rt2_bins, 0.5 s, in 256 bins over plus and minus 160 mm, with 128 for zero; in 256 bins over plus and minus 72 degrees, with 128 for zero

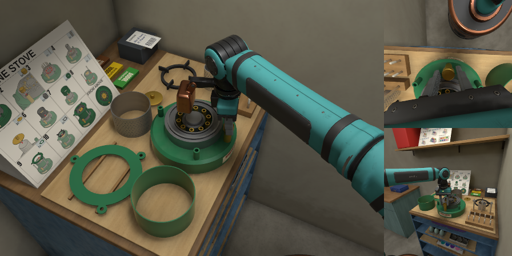R 384 -371 140, -12 0 -99, -2 100 0, 38. Camera 366 248 827, 13 -64 -75, -98 -20 0

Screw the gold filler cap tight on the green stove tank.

0 130 129 127 129 122 229 167
